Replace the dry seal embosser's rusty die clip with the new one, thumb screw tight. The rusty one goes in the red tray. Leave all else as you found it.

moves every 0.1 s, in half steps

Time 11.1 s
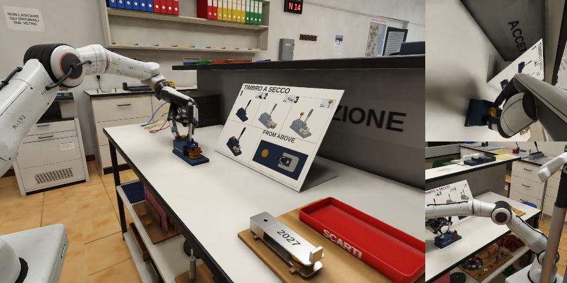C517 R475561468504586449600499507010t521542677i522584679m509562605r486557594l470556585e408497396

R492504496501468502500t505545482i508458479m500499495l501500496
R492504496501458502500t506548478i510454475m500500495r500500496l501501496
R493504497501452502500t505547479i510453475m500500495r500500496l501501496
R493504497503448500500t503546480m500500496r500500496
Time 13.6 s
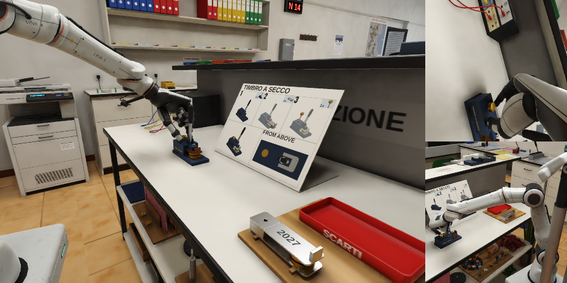C517 R475562464543586473553500585016t520541676i521594678m509561600r486558587l470556579e398471359

R467500506t502504499i501495499m499500505r500499506l500500505
R461500514t501506499i501491499m500501499r499501498l500501498
R462500515m500500495r500500496l501501496
R491500529i502487498r500500496
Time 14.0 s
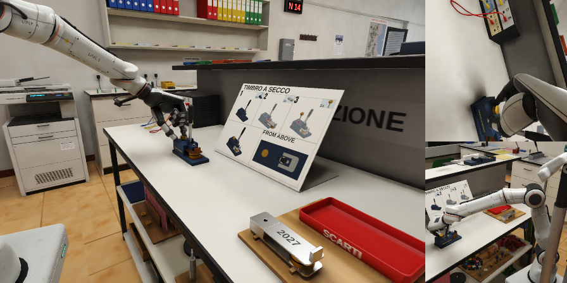C517 R469561467543586473553500585012t522546675i521596678m509562600r486558590l470556581e396472360

R525502541m500500496r500501496l501501497
R541500522t500501500m500500496r500501496l500501497
R543502494m500500496r500501496l500501497
R545502480t498501500i499504501m500500504r500500503l500499503
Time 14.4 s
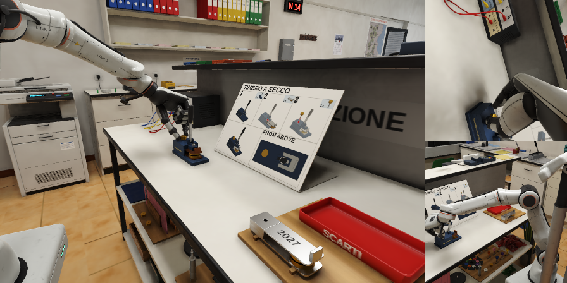C517 R473561472542586472553502585012t528540677i523586677m509561595r486558585l470558577e399474366

R545508477t493502500r500499505
R524510461
R486506453t493511498m500500503r500500503l500500502
R462500471t498505499m500500503r500500503l500500502
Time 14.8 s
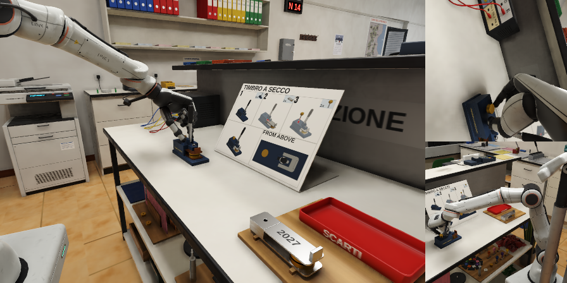C517 R476562465542586472553501585013t519543677i521593678m509561600r486557590l470556581e398472360

R458498500502500499500m500500503l500500502
R458498513t502499500i501490498m499500503r499500503l500500502
R460498516i502485498m499501503
R488498528t503498500i503482497r500500501l501499501
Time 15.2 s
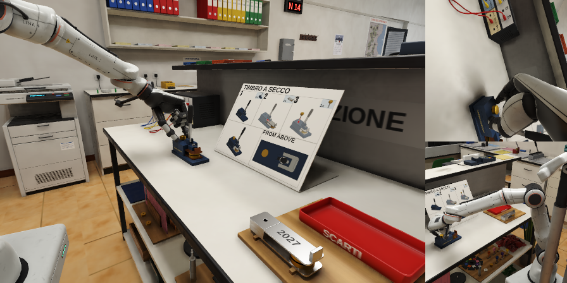C517 R470562467543586473554500584019t520543676i519606680m509561604r486557594l469556584e396472360

R519498540i503479497l501499501
R534500523i503479496
R538500498i502485497
R544502483t500516498i501493498
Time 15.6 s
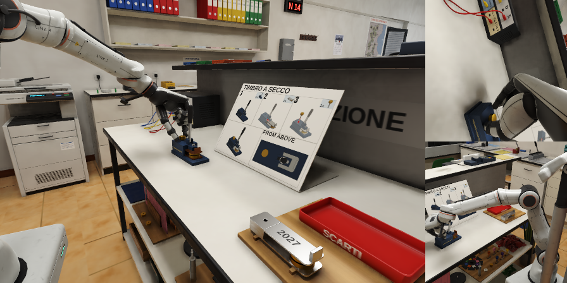C517 R474561471542586472554502584019t523531678i523582676m509562605r486557594l470555584e399474365

R542504480t498515498i499506501
R514502468t499518497i498510502
R477500458t501515497i498509502
R458498473t502507499i499505501
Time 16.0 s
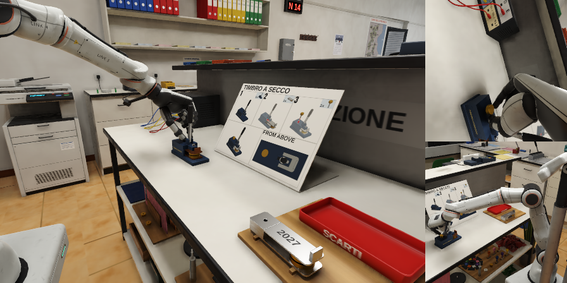C517 R476562465543586473553501585007t520548675i522590678m509563606r486557594l470555584e398472360

R460498499t502501500
R459498512t501494502i501493499
R462498515t500492502i502488498
R488498531i503483497
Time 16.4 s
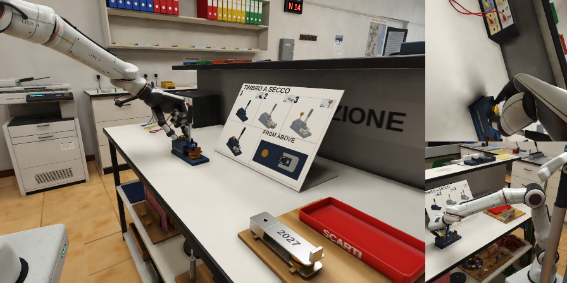C517 R469562467543586473553499585017t522545676i519605680m509563606r486557594l470555584e396472360

R520498542i503480496
R535500524i502482496
R539500496t501510498i501489498
R545500484t499516497i499502501
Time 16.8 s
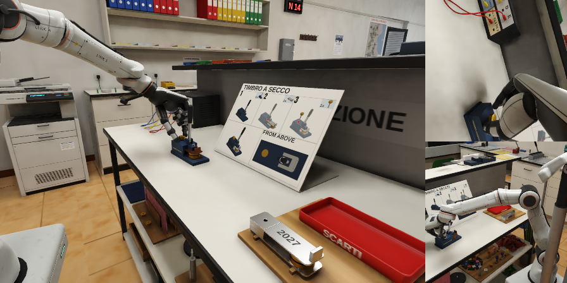C517 R473561471542586472554502584021t523530679i523583676m509562605r486557594l470555584e399474365

R543504481t498516497i499507502
R512502469t499520496
R477498458t501516497i499505501
R461496474t502508498
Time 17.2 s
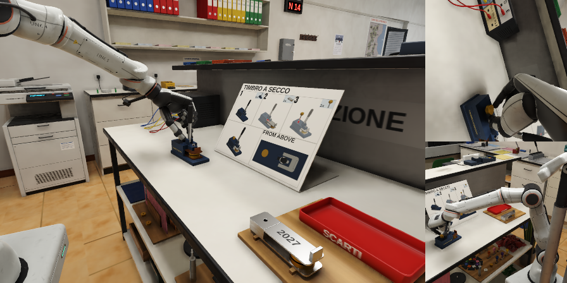C517 R476562465542586473553501585007t520548675i522589678m509563606r486557594l470555585e398472360

R461496501t501498501
R461500514t501493502i501494499
R466500517t500492502i501495499
R492500530i501493498
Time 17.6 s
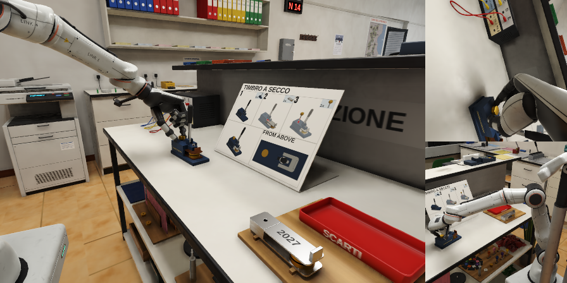C517 R468561467543586473553500585013t521544676i521594679m509562606r486557594l470555585e396471360

R526500540i501493498
R542500524t500499500i500499499
R541500495i499501501
R546502482t498509499i499502501
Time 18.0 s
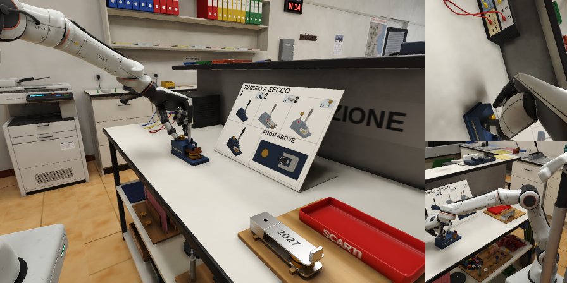C517 R473561472542586472554501584023t526532678i522590677m509562606r486557594l470555585e399474365

R546506479t494513498
R515504467t495518497
R477498458t500515497
R461496474t501508499
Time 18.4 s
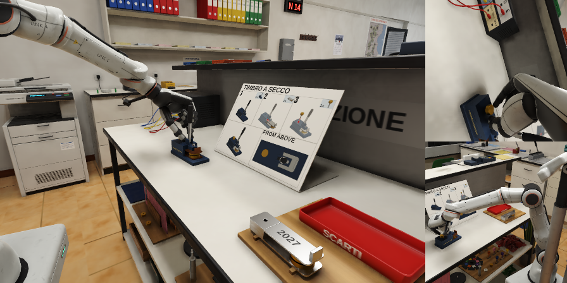C517 R476562465542586473553501585009t520546676i522591678m509562606r486557594l470555585e398472360

R461498501t501499501
R461500514t501494501
R463500514
R487498517i501494498
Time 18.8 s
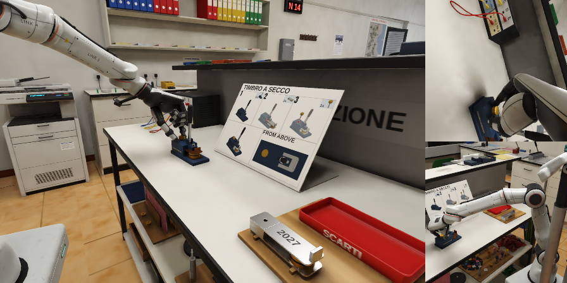C517 R468561467543586473553500585014t521543676i521595679m509563606r486557594l470555585e396471360

R515498521i501494498
R527498510i500498499
R525498494i499501500
R518498487
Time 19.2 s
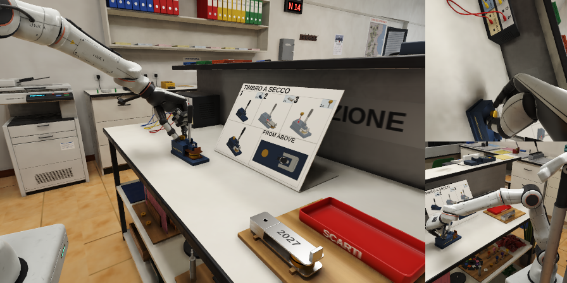C517 R472561469542586472553501585014t523540677i522590677m509562606r486557594l470555585e397473363

R513500491
Ri500501501
Rt499503500
Rt499504500
hold
Rt499505500
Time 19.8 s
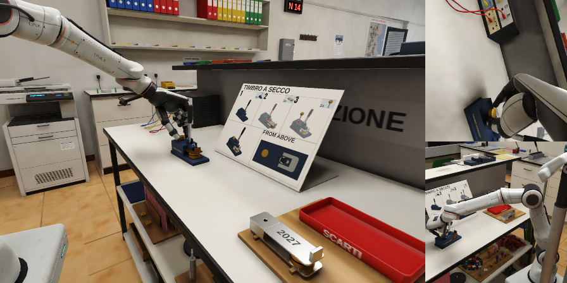C517 R473561468542586473553501585016t521540678i522591678m509562606r486557594l470555585e398473362

Rt499505499
Rt500506499
hold
R503498498
R511500487500494500500t501506498
R515500477500488500500t501507498
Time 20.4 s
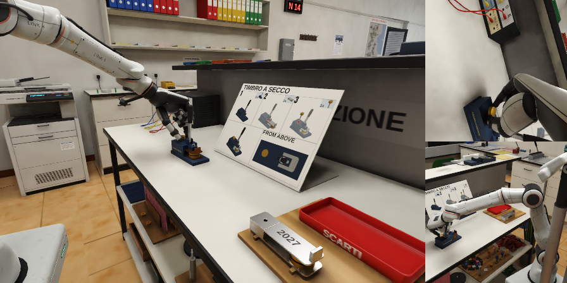C517 R474562466543586473551501586012t521543676i522591678m509562606r486557594l470555585e398472361

R509500471
R493500473t500501500
R475498489t500497500
R464498504t500496501i500494499
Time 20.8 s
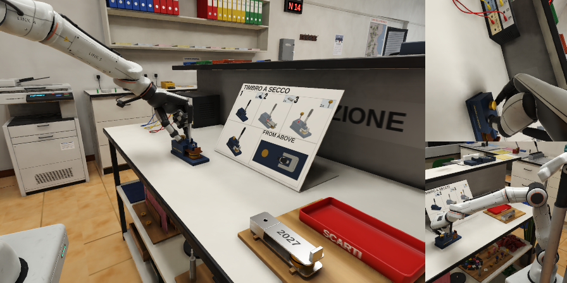C517 R473562463544586475549500587016t521545676i520601680m509562606r486557594l470555585e397471357

R457498512t500496501i501489498
R461500514
R484500529i503480496
R520500542i502486496
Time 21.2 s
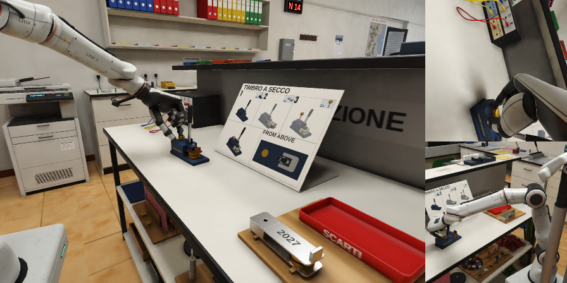C517 R468562469544586475549500587012t521542677i522587677m509562605r486557594l470555585e396471359

R539500526i501496499
R540500498i499503501
R544502483i499506502
R545504480t495510498
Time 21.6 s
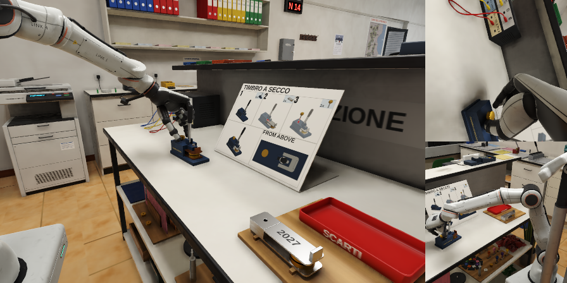C517 R476561469543586474549502587023t522532678i522589678m509562606r486557594l470555585e399473363

R515504467t496515497
R477500455t499512498
R461496469
R459496498t501501500
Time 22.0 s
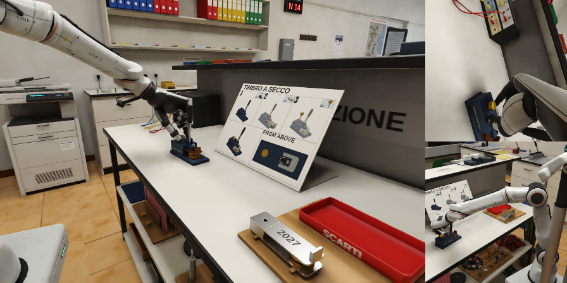C517 R473561463544586475549500587011t520547676i521597679m509562606r486557594l470555585e397471357

R457500512t501496501i501492498
R463500514t501495501i501492498
R491500529i501489498
R522500541i501490498
